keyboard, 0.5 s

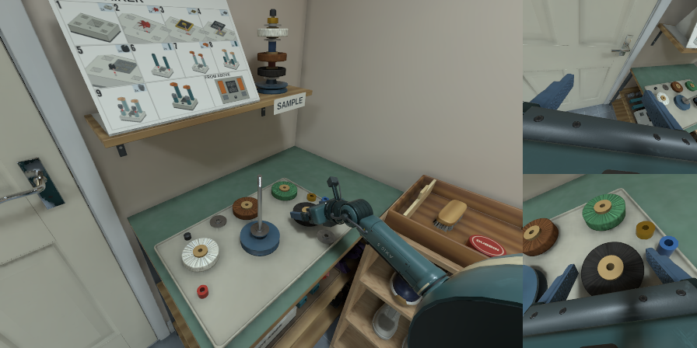R 158 510 586, -39 57 72, 88 0 47, 110. L -530 124 9, -24 48 85, 95 -5 30, 110. Base. Head -27 32. Camera 551, 0 53 85, 100 0 0

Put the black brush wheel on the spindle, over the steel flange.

R> f15 w1
